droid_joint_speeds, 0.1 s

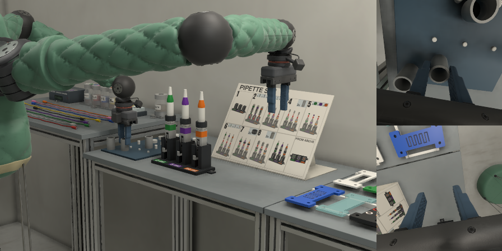R joints 123 70 -122 101 -80 87 -67, 731 -547 274, 0 0 -100, -100 -7 0, 46. L joints 103 44 -124 112 89 -64 -114, 705 197 45, 0 0 -100, -1 -100 0, 30. Torso joints 706. Camera -619 -1731 591, 64 74 -20, 76 -65 0

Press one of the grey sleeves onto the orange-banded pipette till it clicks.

[0.00, 0.00, 0.00, 0.00, 0.00, 0.00, 0.00, 0.58, 0.00, 0.00, 0.00, 0.00, 0.00, 0.00, 0.00, 1.00, 0.000]
